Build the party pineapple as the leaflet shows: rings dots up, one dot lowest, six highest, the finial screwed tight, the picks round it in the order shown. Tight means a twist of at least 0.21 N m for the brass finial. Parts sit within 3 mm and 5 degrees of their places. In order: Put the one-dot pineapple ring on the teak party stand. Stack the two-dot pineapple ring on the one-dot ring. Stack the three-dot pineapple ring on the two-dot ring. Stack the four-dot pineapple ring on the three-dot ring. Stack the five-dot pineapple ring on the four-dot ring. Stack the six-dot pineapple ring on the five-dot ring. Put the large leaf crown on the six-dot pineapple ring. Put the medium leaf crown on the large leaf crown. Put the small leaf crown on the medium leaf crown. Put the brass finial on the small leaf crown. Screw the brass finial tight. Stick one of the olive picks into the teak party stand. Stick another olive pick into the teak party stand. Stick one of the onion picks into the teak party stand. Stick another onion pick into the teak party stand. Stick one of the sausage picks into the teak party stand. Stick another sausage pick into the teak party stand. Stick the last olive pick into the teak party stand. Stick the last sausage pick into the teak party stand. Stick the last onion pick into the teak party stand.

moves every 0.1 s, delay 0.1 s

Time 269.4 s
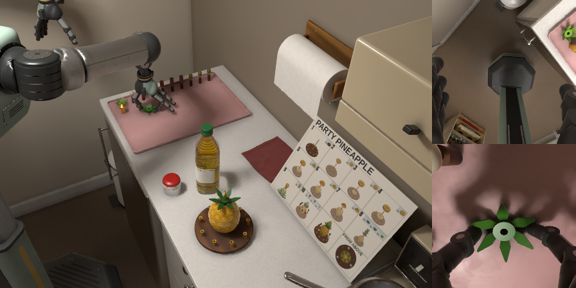C543 R433771595500600501600500495048t500466645i523603629m500532646r477603629e449663530 L351698612500600500594500466126t500576645i523426647m500426647r477426647e286602581

Rt500512500m500489500
Rt500501500i500499501m500497500r500499501
Rt500504498i500496504m500489496r500496504
Rt500509496i500494505m500481493r500494505
Rt500512496i500494505m500480493r500494505
R499497499t500514496i500494505r500494505
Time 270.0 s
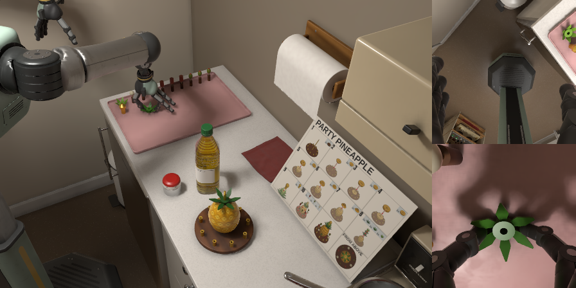C543 R433771594500600501600500495037t500471645i523600632m500525646r477600632e449663530 L351698612500600500594500466126t500576645i523426647m500426647r477426647e286602581

R499487499i500494505r500494505
R500477496i500493505r500494505
R500471483502501499500r500494504
R500471469504503499500
R501477456505505498500i500496503r500497502
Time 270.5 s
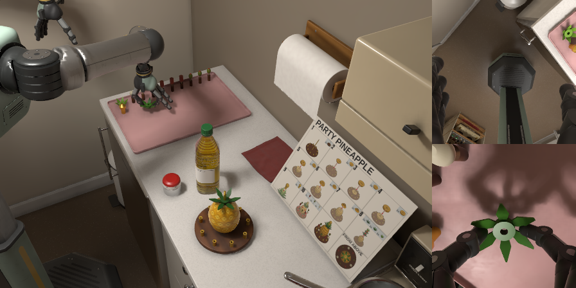C543 R433763592501600502600500494035t500472644i523590639m500525646r477591639e454658527 L351698613500600499594500466126t500576645i523426647m500426647r477426647e286602581

R502484449505507499500i500495503r500496502
R503490448502511500500i500496502
R504492448500514501500i500499500r500497502
R505494449498516502500i500499501r500496502
R506495449496517503500i500496502
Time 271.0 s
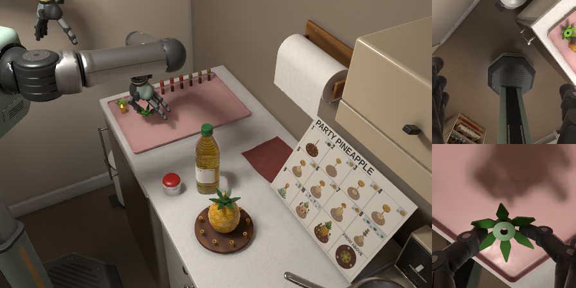C543 R435755566503600508597499477035t500472644i523585642m500525646r477586642e471654504 L351698612500600500594500466126t500576645i523426647m500426647r477426647e286602581

R507496448495519503500i500497501r500498501
R507496448495520503500i500501499r500498501
R508496448495520503500i500499500r500498501
R510496449495519503500i500497501e509493459
R512496449496519502500
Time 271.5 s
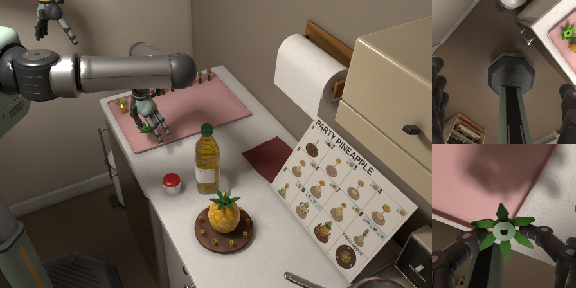C543 R440753539499600500583501445035t500472644i523584643m500525646r477581644e479653482 L351698612500600500594500466126t500576645i523426647m500426647r477426647e286603581

R513496449497518501500i500496502r500499500
R514495450498517500500
R516494451498516500500
R517494452499515499500r500498501
R518494452500515497500
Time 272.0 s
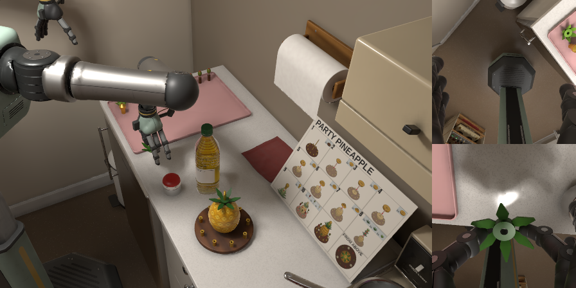C543 R448750511497600496560499420035t500472644i523578645m500525646r477579644e480649454 L351698612500600500594500466126t500576645i523426647m500426647r477426647e286603581

R519494453500514496500
R520494454500513496500
R522493455501513496500e474490445
R523492455502512496500e469492446
R524491455502512495500e467491452
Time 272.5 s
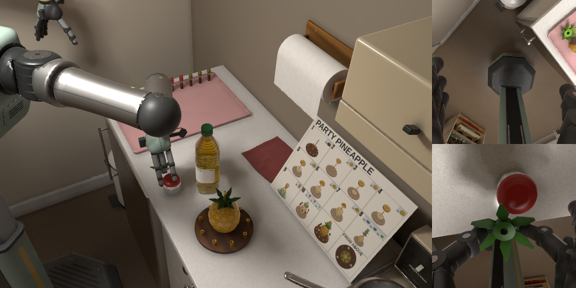C543 R460747486502600497537497407035t500472644i523578645m500525646r477578645e470643423 L351698612500600500594500466126t500576645i523426647m500426647r477426647e286603581

R526489456501511495500e466490458
R528486460501510496500e468492466
R530484461501510497500e469492471
R532481466501508499500
R534477470501507500500e484482489
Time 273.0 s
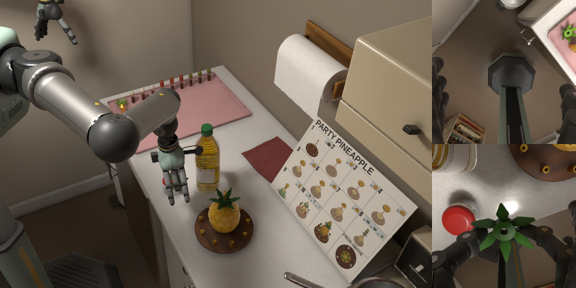C543 R476741463510600499516497401035t500472644i523578645m500525646r477578645e451638399 L351698612500600500594500466126t500576645i523426647m500426647r477426647e286603581

R537472475501505501500e493478498
R537470481501503502500e501474506
R538467486500502503500e508473512
R538466490500501504500e513468520
R537468492501500504500e515472523
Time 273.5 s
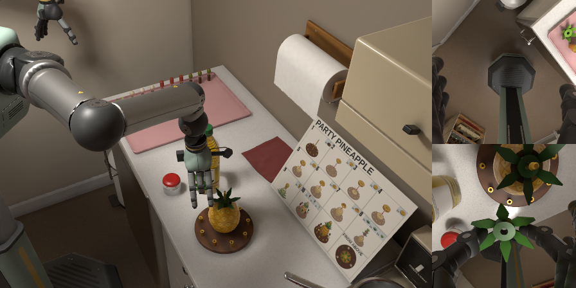C543 R496726451506600500508499400035t500472644i523578645m500525646r477578645e447626399 L351698612500600500594500466126t500576645i523426647m500426647r477426647e286603581

R534474493501499504500e516480523
R523491495e514488519
R510508497500500501500e511497512
R502509499
R499503499
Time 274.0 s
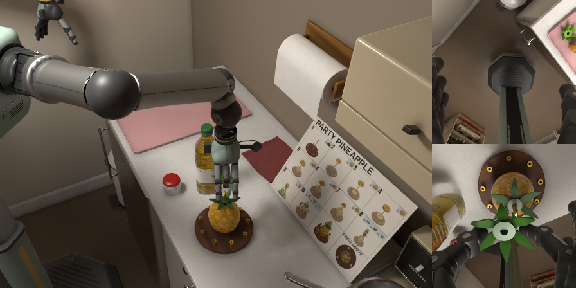C543 R511719448499600501509501400035t500472644i523578645m500525646r477578645e454617408 L351698612500600500594500466126t500576645i523426647m500426647r477426647e286603581

hold
hold
hold
hold
R499500498
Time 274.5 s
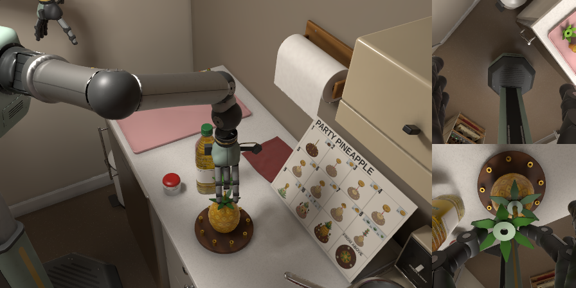C543 R511720448500600501508501400035t500472644i523578645m500525646r477578645e454617409 L351698612500600500594500466126t500576645i523426647m500426647r477426647e286603581

R499501496
R498502495
R498502493
R498503492
R499503493501500500500
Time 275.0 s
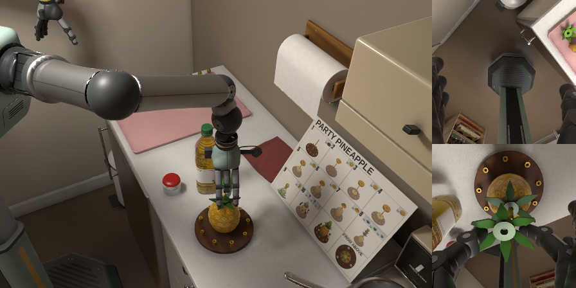C543 R511721446500600501508501400035t500472644i523578645m500525646r477578645e454617408 L351698612500600500594500466126t500576645i523426647m500426647r477426647e286603581

R499502495
R499502496
R498502497
R498503499
R499505500
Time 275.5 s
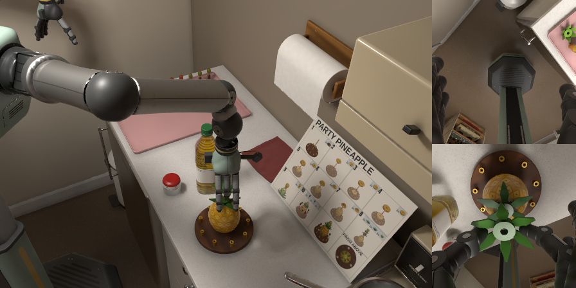C543 R511723444500600502508502400035t500472644i523578645m500525646r477578645e454617407 L351698612500600500594500466126t500576645i523426647m500426647r477426647e286603581

R499508500
R498509499
R498509499
R499507500
R498506499
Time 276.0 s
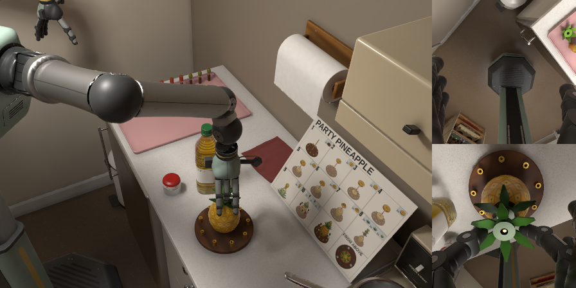C543 R511728444500600502508502400035t500472644i523578645m500525646r477578645e455619408 L351698612500600500594500466126t500576645i523426647m500426647r477426647e286603581

R498507499
R499509500
R499511500
R499510499
R499506499
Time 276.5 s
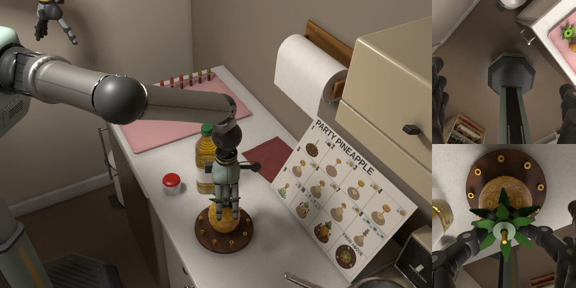C543 R511733444500600501508502400035t500472644i523578645m500525646r477578645e456621409 L351698612500600500594500466126t500576645i523426647m500426647r477426647e286603581

hold
hold
hold
Rt500508498i500507497m500488497r500507497
Rt500499500i500517490m500499500r500517490
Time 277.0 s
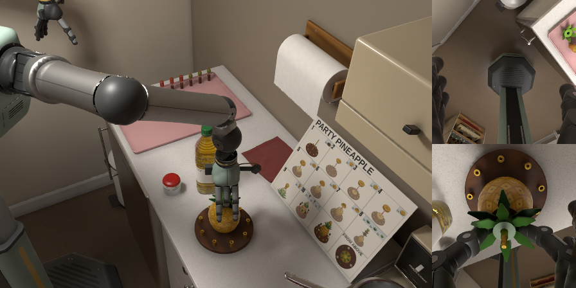C543 R511734444500600501508502400035t500472644i523578645m500525646r477578645e457621409 L351698612500600500594500466126t500576645i523426647m500426647r477426647e286603581

Rt500494501i500518489m500507501r500518489
Rt500493501i500513491m500507501r500514491
Rt500494500i500511491m500507500r500511491
Rt500497500m500504500
Rm500501500
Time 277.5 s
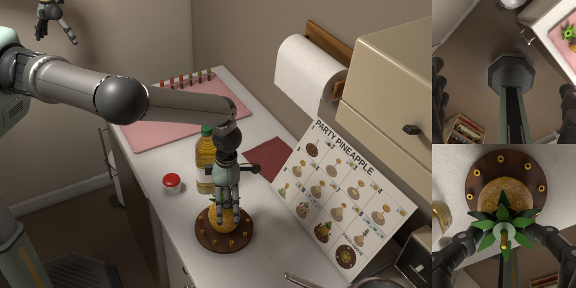C543 R511735444500600501508502400050t500466645i523599632m500533647r477599633e457621409 L351698612500600500594500466126t500576645i523426647m500426647r477426647e286603581

R498497500
R498486499
R497474499r500504496e493494495
R491464502
R482462506500500501500
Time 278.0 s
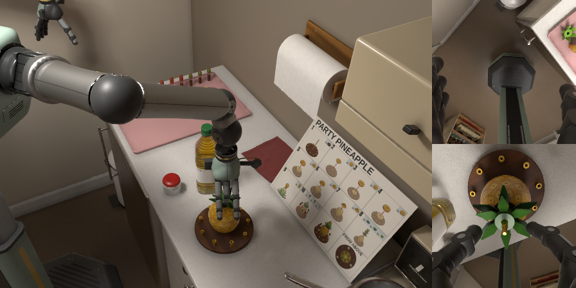C543 R511727444500600502508502400050t500465645i523602629m500533647r477598633e455620408 L351698612500600500594500466126t500576645i523426647m500426647r477426647e286603581

R467477511500501502500
R455497517500502503500r500504496e489499490
R451507522500502503500e493505491
R453511525501502502500
R456514529501503501500
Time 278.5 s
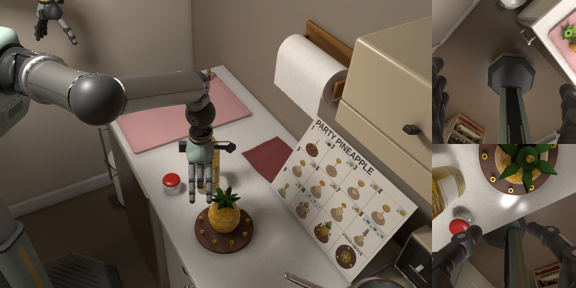C543 R490721453497600501506502400050t500465645i523602629m500533647r477597634e448616403 L351698612500600500594500466126t500576645i523426647m500426647r477426647e286603581

R459517533501504501500r500504496
R462519536500505501500
R466520538500506500500e525520516
R470521539501506499500
R471521540501506498500r500504497
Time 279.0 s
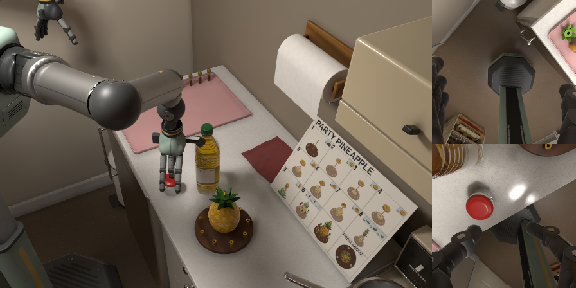C543 R470732473497600503497503400050t500465645i523602629m500533647r477597634e455622407 L351698612500600500594500466126t500576645i523426647m500426647r477426647e286603581

R472522540501506498500
R474522541501506498500
R473523542502506498500r500504496
R475522542503506498500
R475520543504507497500r500504497
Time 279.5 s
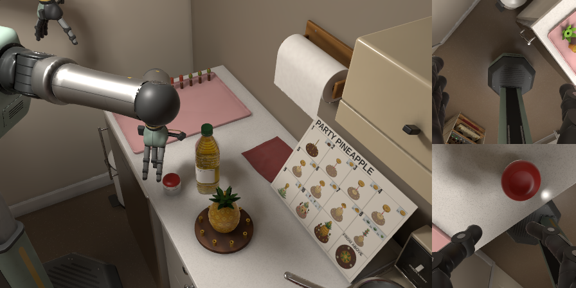C543 R456745495500600505485505401050t500465645i523602629m500533647r477600632e471636426 L351698612500600500594500466126t500576645i523426647m500426647r477426647e286603581

R475518543505506497500r500502498
R475517543507505496500r500503497
R474516545509505495500
R475512546513505494500
R476509547516505494500
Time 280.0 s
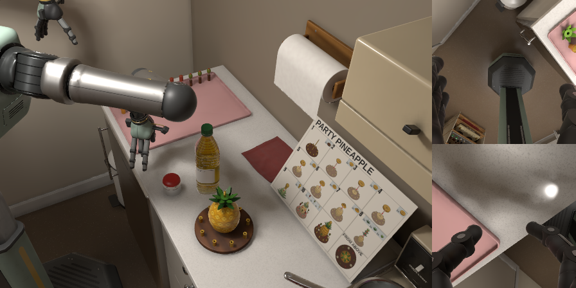C543 R443755520508598517476519405050t500465645i523602629m500533647r477602629e479654451 L351698612500600500594500466126t500576645i523426647m500426647r477426647e286603581

R477505547517504494500e497524534
R478501548516503494500
R478498550511504496500
R477497548505505499500
R475495550500505501500
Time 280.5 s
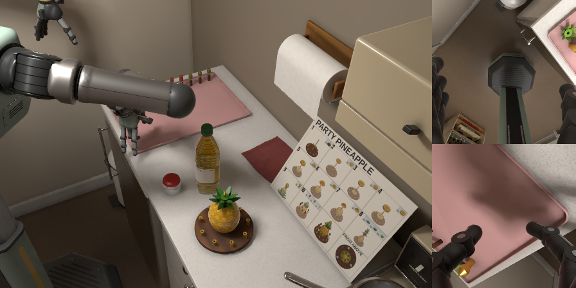C543 R431757547519590540471544415050t500465645i523602629m500533647r477603629e477668472 L351698612500600500594500466126t500576645i523426647m500426647r477426647e286603581

R475495549496505503500e480507568
R474494550493505505500e476490572
R475493549491506506500e473477570
R475492548489506506500e470472565
R475492549488505507500e464469561
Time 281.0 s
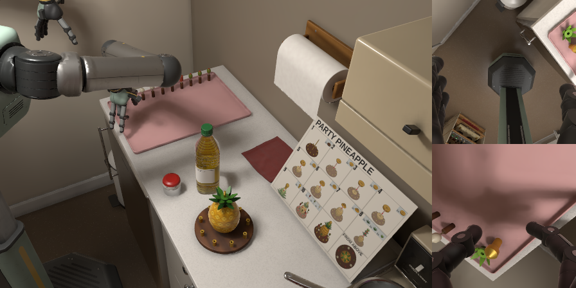C543 R419755572515594530460534415050t500465645i523602629m500533647r477603629e466668508 L351698613500600500594500466126t500576645i523426647m500426647r477426647e286602581

R475492548488505508500e459469555
R475493548488506508500e454475549
R477497546489506508500
R479504541490505507500e445500537
R487512525494503504500e458502524
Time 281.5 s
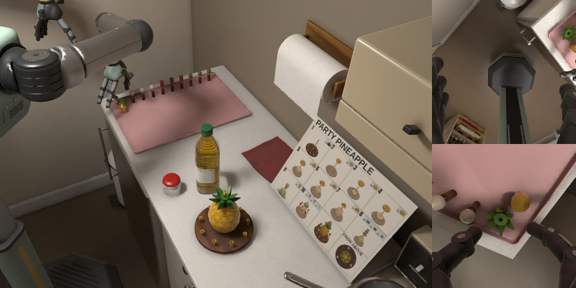C543 R405753600502600505448505415050t500465645i523602629m500533647r477603629e443655536 L351698613500600500594500466126t500576645i523426647m500426647r477426647e286603581

R494516510498501502500e476505512
R500511501
R502503498
hold
hold
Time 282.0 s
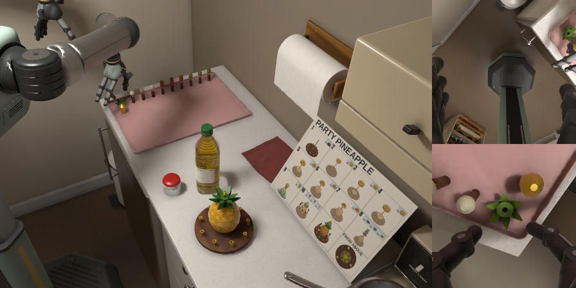C543 R402758605500600501446500416050t500465645i523602629m500533647r477603629e432657543 L351698612500600500594500466126t500576645i523426647m500426647r477426647e286602581

hold
hold
hold
hold
hold
R501508497
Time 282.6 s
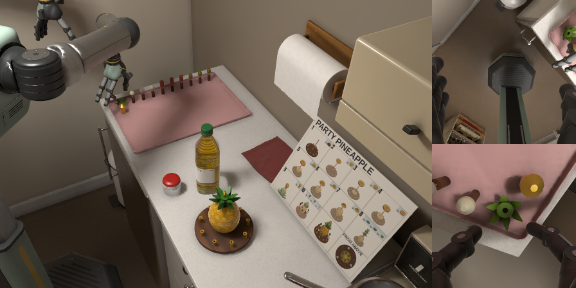C543 R402758605500600501446500416050t500465645i523602629m500533647r477603629e432657543 L351698613500600500594500466126t500576645i523426647m500426647r477426647e286602581

R501516497
R501522497
R501523498
R500521498
R499514499
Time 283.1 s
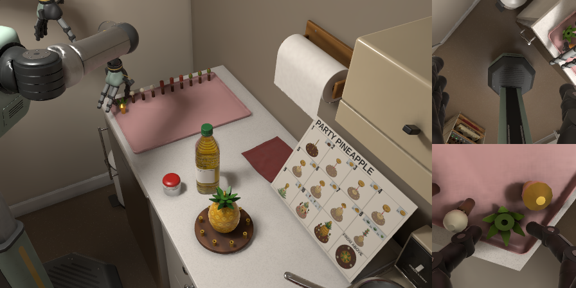C543 R403767604500600500446500416050t500465645i523602629m500533647r477603629e430662543 L351698613500600500594500466126t500576645i523426647m500426647r477426647e286602581

R500507498
hold
hold
hold
hold
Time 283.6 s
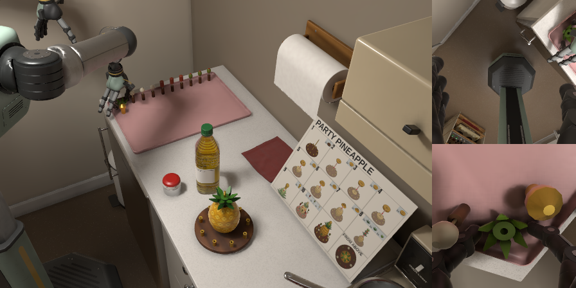C543 R403771604500600501446500416050t500465645i523602629m500533647r477603629e428664543 L351698612500600500594500466126t500576645i523426647m500426647r477426647e286602581

hold
hold
hold
Rm500499500
hold
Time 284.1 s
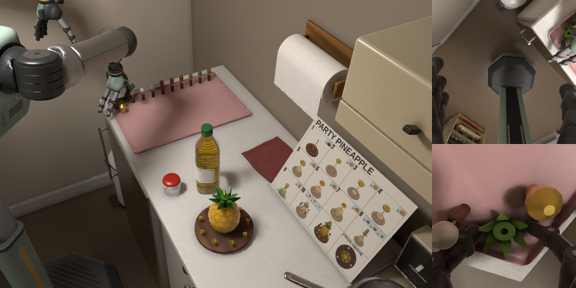C543 R403771604500600501446500416050t500465645i523602629m500533647r477603629e429664543 L351698612500600500594500466126t500576645i523426647m500426647r477426647e286602581

hold
Rt500504500m500496500
Rt500507500m500493500
Rt500510500m500490500
Rt500512500m500489500
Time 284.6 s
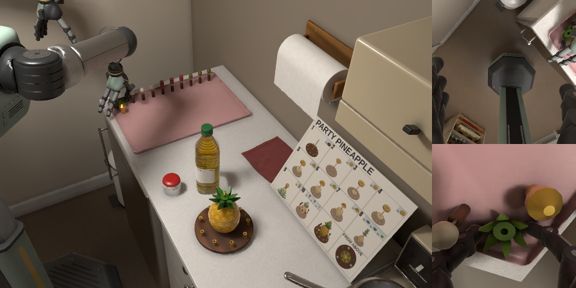C543 R403771604500600501446500416045t500468645i523602629m500531647r477603629e429664543 L351698612500600500594500466126t500576645i523426647m500426647r477426647e286602581

Rt500512500m500488500
Rt500504500m500497500
Rt500502498i500499501m500493497r500498501
Rt500505497i500496503m500488496r500494505
Rt500508497i500494505m500486495r500494505
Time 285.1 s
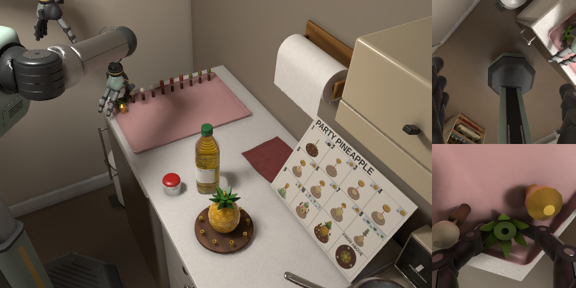C543 R403771604500600501446500416032t500475646i523602629m500525647r477602629e429664543 L351698612500600500594500466126t500576645i523426647m500426647r477426647e286602581

Ri500494505r500494505
R500493498t500509498i500494505r500494505
R500482498t500509497i500493505m500489497r500493505
R501471492501502500500i500493504r500493504
R502466479501506500500i500493504r500493504
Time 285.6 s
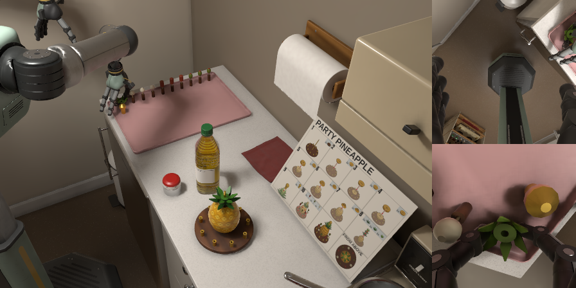C543 R403768604500600501446501416027t500476645i523594636m500521646r477593637e430663542 L351698613500600500594500466126t500576645i523426647m500426647r477426647e286602581

R505467466501510500500t500508498i500493504r500493504
R509472457502513500500i500494503r500493504e539487477
R514480454502515500500i500494503r500493504e538483474
R520489453501516501500i500495503r500493503e537488469
R525495454501516501500e535497465
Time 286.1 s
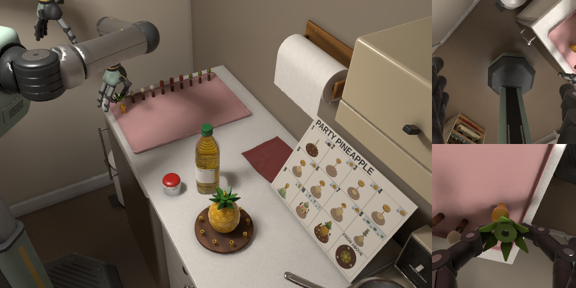C543 R407753587501600505431504428027t500476645i523583642m500522646r477582643e451654531 L351698612500600500594500466126t500576645i523426647m500426647r477426647e286603581

R530500455501516500500i500497502e534501461
R531503457500515500500i500497502e529502462
R531503455500515501500e527501459
R529502455500514501500
R527501454499513501500
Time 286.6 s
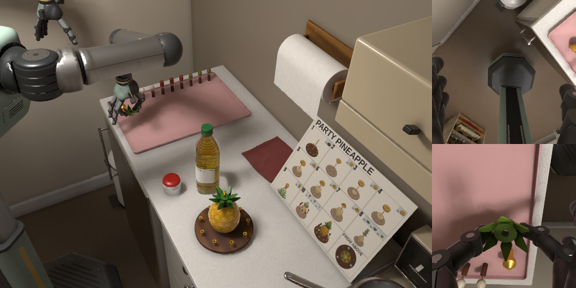C543 R423753563502600506413505451027t500476645i523579645m500522646r477577645e469653509 L351698612500600500594500466126t500576645i523426647m500426647r477426647e286602581

R525499454499513501500
R524498453499513501500
R523498453499512501500
R522498453499511501500
R521497453498511501500
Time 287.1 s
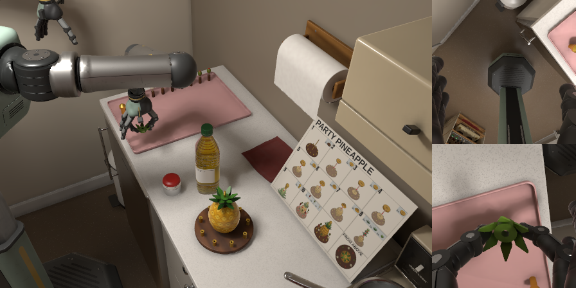C543 R438752538501600505403502474027t500476645i523578645m500522646r477577645e479652481 L351698612500600500594500466126t500576645i523426647m500426647r477426647e286602581

R521497451498511501500
R520496453499510501500
R521495452499511501500
R522493452498511501500
R522492453498510501500
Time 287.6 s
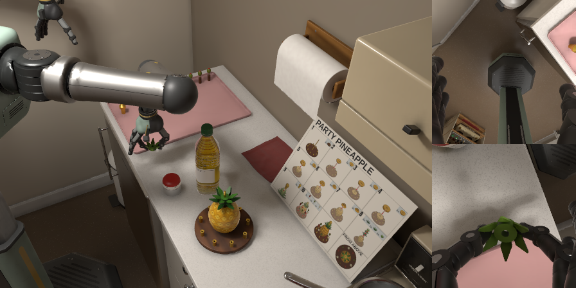C543 R450751512500600503400500494027t500477645i523578645m500522646r477577645e479649449 L351698612500600500594500466126t500576645i523426647m500426647r477426647e286603581

R523490454499510501500
R525489455499510501500
R526487456499509501500e476494453
R527485458499509501500e474493458
R528482461500509500500e475487466
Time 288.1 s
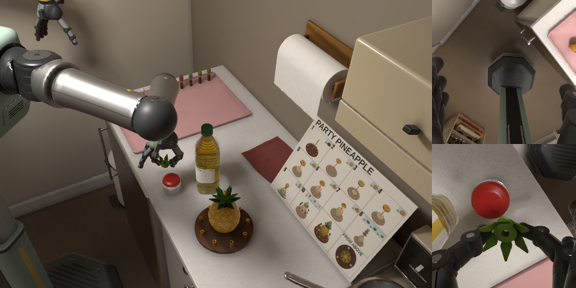C543 R464745487498600501401498513027t500477645i523578645m500522646r477577645e468643420 L351698612500600500594500466126t500576645i523426647m500426647r477426647e286603581

R530480461499508500500e478480473
R531477463499507500500e481475481
R532475466499507499500e484469487
R533474468500507499500e486471492
R534472470500506499500e488473495
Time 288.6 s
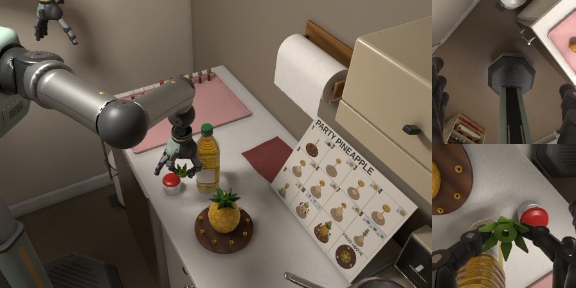C543 R479736469497600501404497526027t500477645i523578645m500522646r477577645e456632405 L351698612500600500594500466126t500576645i523426647m500426647r477426647e286603581

R534471471500506499500e491476498
R533471471500506499500
R532474471500506499500e495482502
R532476472500505499500e498480507
R524487479500504499500
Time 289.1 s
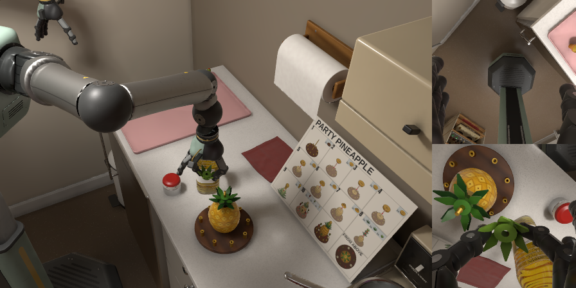C543 R500720451499600501408498539027t500477645i523578645m500522646r477577645e450619403 L351698612500600500594500466126t500576645i523426647m500426647r477426647e286603581

R513504489
R505512495499501499500
hold
hold
hold
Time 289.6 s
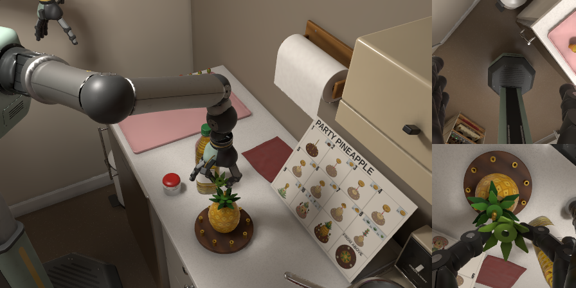C543 R508720446499600501409499542027t500477645i523578645m500522646r477577645e452617406 L351698612500600500594500466126t500576645i523426647m500426647r477426647e286603581

hold
R498499499
R498499499
R497499500
R497499500
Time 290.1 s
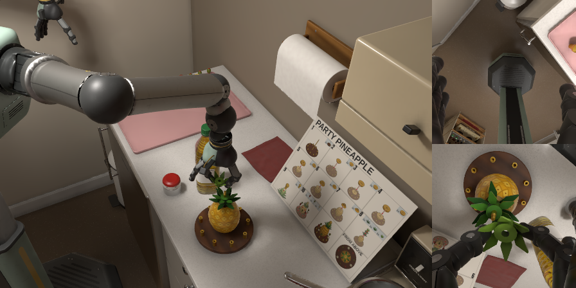C543 R507720446500600500409500542027t500477645i523578645m500522646r477577645e451617405 L351698612500600500594500466126t500576645i523426647m500426647r477426647e286603581

hold
hold
R499500499500500499500
R501501498499500498500
R503502497498500498500
R504503497497500497500
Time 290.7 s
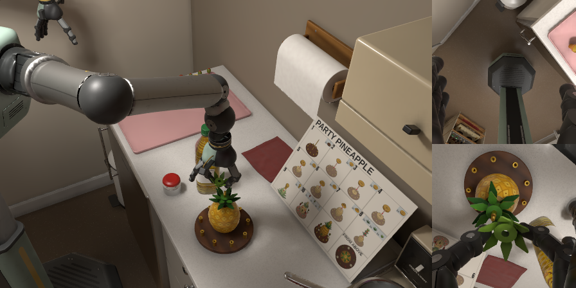C543 R508720445501600500409501542027t500477645i523578645m500522646r477577645e451617405 L351698612500600500594500466126t500576645i523426647m500426647r477426647e286603581

R505504497496500496500
R504503497496500496500
R503503497497500497500
R501503498498500498500
R500503498
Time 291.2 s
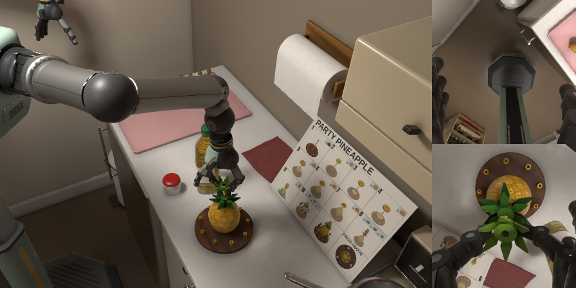C543 R511723444507600494410509542027t500477645i523578645m500522646r477577645e453618407 L351698612500600500594500466126t500576645i523426647m500426647r477426647e286603581

R499503499
R499505499
R498508499
R498509499
R499509500
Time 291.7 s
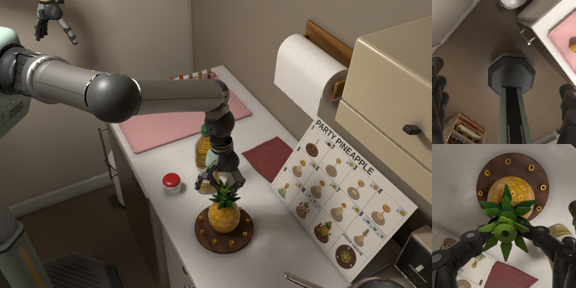C543 R511726444508599493410510542027t500477645i523578645m500522646r477577645e454619408 L351698612500600500594500466126t500576645i523426647m500426647r477426647e286603581

R499508500
R498506500
R498506499
R498507499
R499505499t500508498m500491498
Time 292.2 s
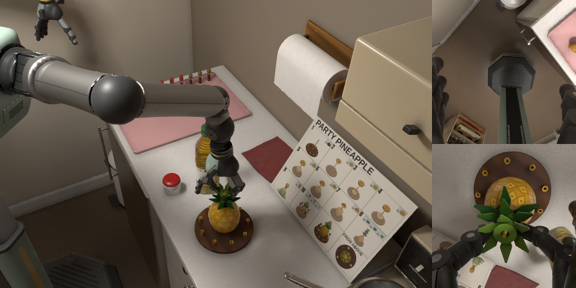C543 R511731444508599493410510542022t500478644i523578645m500519645r477577645e455620408 L351698612500600500594500466126t500576645i523426647m500426647r477426647e286603581

Rm500491498
hold
Rm500490497
Rt500504499m500492498
Rt500501500m500497500
Rt500499500m500501500
hold
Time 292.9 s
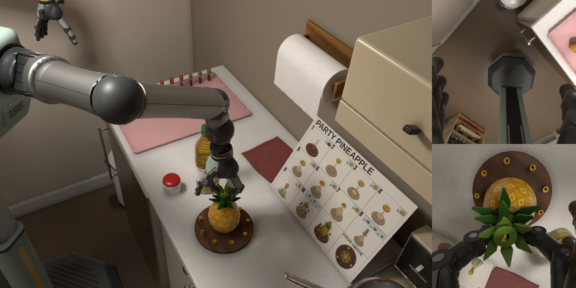C543 R511732444508599493410510542020t500480644i523578645m500518646r477577645e456621409 L351698612500600500594500466126t500576645i523426647m500426647r477426647e286603581

Rt500499500m500501500
Rt500499500m500501500
Rt500496500i500503499m500504500r500503499
Rt500492500i500510495m500509500r500510495
Rt500489501i500514492m500515501r500514492
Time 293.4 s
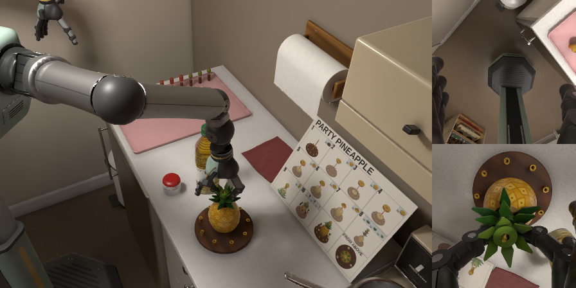C543 R511732444508599493410510542023t500479644i523578645m500520646r477577645e456621409 L351698612500600500594500466126t500576645i523426647m500426647r477426647e286603581

Rt500490501i500516489m500517501r500514492
Rt500493501i500514490m500518502r500512493
Ri500510492m500518502r500509494
Ri500506495m500518502r500508494
Rt500498500m500510501
